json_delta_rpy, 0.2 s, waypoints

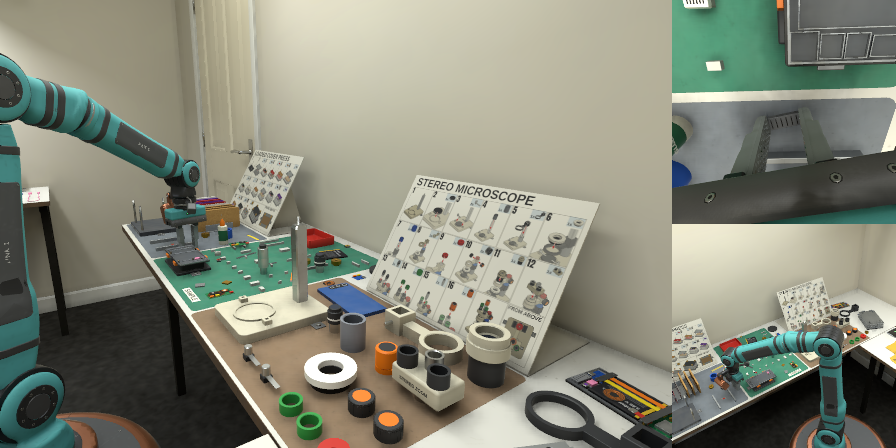R 615 -62 795, 0 0 -100, -85 52 0, 31. Base. Camera -507 -795 1182, 94 22 -24, 23 -97 0

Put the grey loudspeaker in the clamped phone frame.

{"arm": {"position": {"x": 0.3, "y": -0.9, "z": 4.8}, "grip": 0.25}, "base": {"forward": 0.0, "left": -0.3, "turn_left": 0.0}}
